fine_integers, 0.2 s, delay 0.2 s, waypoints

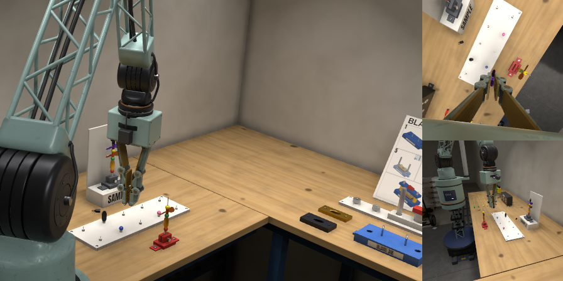R 631 362 136, 1 2 -100, 34 -94 -1, 7. Base. Camera -582 -853 940, 74 58 -34, 64 -76 9
63114,36199,13567,-30795,-5436,-250,749,0,0,0

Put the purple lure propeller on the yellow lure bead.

68556,29014,19067,-31404,-733,-179,0,54,-3,1
